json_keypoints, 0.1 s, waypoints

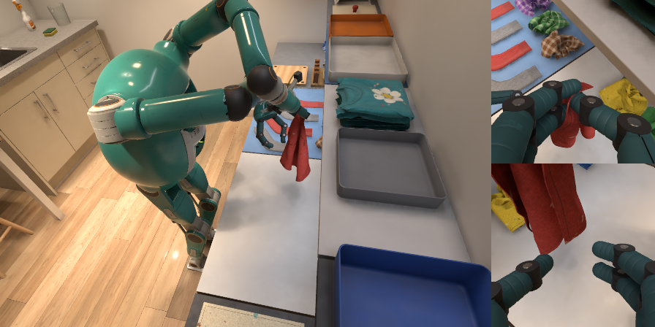R 424 24 213, 43 -56 -71, -79 -61 0, 37, tips 0 -28 145, 12 26 146, -12 26 147. L 508 -12 368, 43 51 -74, 77 -64 0, 0, tips 0 2 144, 12 -1 146, -12 0 146. Base. Camera 526 -729 877, -20 67 -71, 97 22 -7
{"right": {"points": [371.5, 91.2, 297.6, 446.0, 41.4, 212.9, 401.0, 6.7, 212.8], "thumb": [0.0, -27.7, 145.4], "index": [11.5, 26.0, 146.3], "middle": [-11.5, 26.4, 146.7]}, "left": {"points": [457.2, -73.9, 457.8, 515.9, -18.6, 368.4, 500.5, -5.8, 368.5], "thumb": [0.0, 2.3, 143.8], "index": [11.5, -0.5, 146.4], "middle": [-11.5, 0.3, 145.7]}, "base": [0.0, 0.0, 0.000]}

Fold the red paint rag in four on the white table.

{"right": {"points": [377.6, 97.3, 298.4, 450.2, 44.1, 214.1, 404.5, 11.9, 213.6], "thumb": [0.0, -27.5, 145.4], "index": [11.5, 26.1, 146.2], "middle": [-11.5, 26.1, 146.6]}, "left": {"points": [456.3, -73.2, 459.6, 515.1, -18.2, 370.1, 499.8, -5.4, 370.1], "thumb": [0.0, -24.3, 125.3], "index": [11.5, 23.1, 132.1], "middle": [-11.5, 20.9, 132.4]}, "base": [-0.2, -0.1, 0.000]}
